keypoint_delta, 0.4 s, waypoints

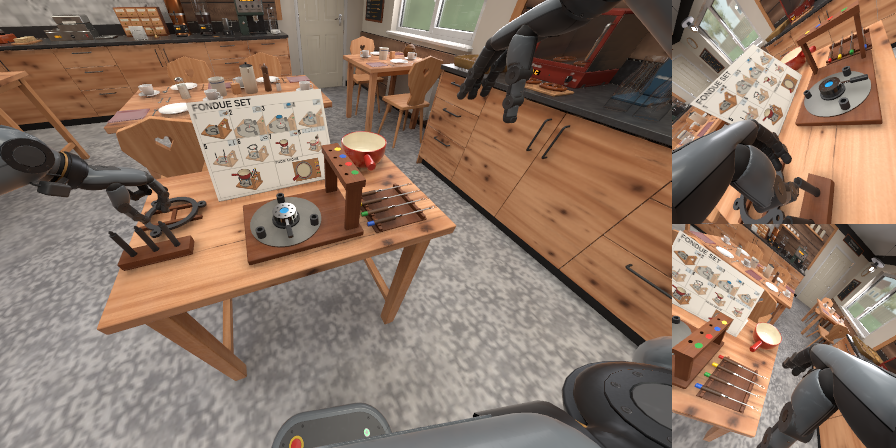R 260 126 420, 0 100 0, -13 0 99, 96, tips 17 -13 122, 29 106 123, 6 107 125, -18 107 121. L -419 345 379, 0 100 -1, -44 0 -90, 26, tips 17 -26 124, 25 -68 124, 6 -68 124, -13 -40 67. Base. Camera 1287, 0 71 70, 100 0 0

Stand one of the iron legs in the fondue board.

R500500500 L500555498497500497501500505t500500500i500500500m500500500r500500500 B500500500
